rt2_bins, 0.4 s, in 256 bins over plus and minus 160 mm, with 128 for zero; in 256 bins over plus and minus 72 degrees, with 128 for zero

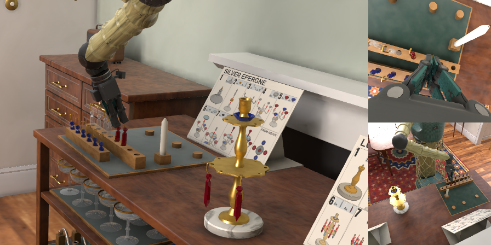R 665 3 139, 42 1 -91, 3 -100 0, 2. Base. Camera -111 -1728 657, 49 83 -26, 87 -49 7

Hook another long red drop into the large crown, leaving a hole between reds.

0 134 112 172 128 128 118 255 128 128 128
